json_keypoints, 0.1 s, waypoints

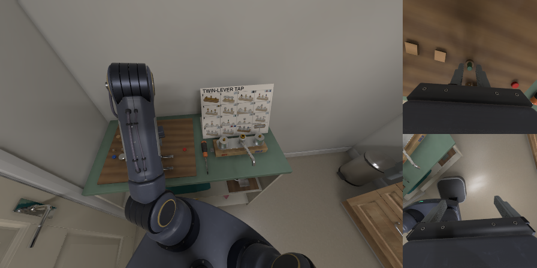R 331 -350 1287, 0 0 -100, 0 -100 0, 110. L 349 456 907, -1 0 -100, 67 -75 0, 27. Base. Head 25 52. Camera 40 33 1583, 56 27 -78, 43 -90 0
{"right": {"points": [331.3, -350.0, 1406.8, 331.2, -284.9, 1286.8, 331.0, -414.9, 1286.7]}, "left": {"points": [349.6, 456.2, 1026.6, 364.7, 438.4, 906.5, 333.2, 473.7, 906.6]}, "base": [0.0, 0.0, 0.000], "head": [0.442, 0.901]}

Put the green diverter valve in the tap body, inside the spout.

{"right": {"points": [331.2, -350.2, 1406.7, 331.2, -285.0, 1286.8, 331.0, -415.0, 1286.6]}, "left": {"points": [348.6, 456.0, 1027.0, 355.8, 448.8, 907.0, 342.3, 463.9, 907.0]}, "base": [-0.2, 0.0, 0.000], "head": [0.439, 0.901]}
